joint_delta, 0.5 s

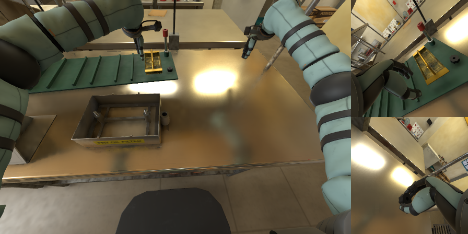R joints 85 56 -45 53 82 -87 56, 726 -385 993, 0 0 -100, 95 -32 0, 22, tips 13 21 104, 20 56 105, 6 55 105. L joints 107 39 -75 64 94 -95 95, 699 108 1018, 0 0 -100, -96 -27 0, 40, tips 13 -13 105, 20 -65 105, 5 -66 105. Torso joints 181. Base. Camera 182 -3 1286, 56 -5 -83, -6 -100 2

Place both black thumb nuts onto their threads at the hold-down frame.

R500502500506501497504486t501510497i499494498m500496498 L500504500505500499502500t500500500i500500500m500500500 B504485378
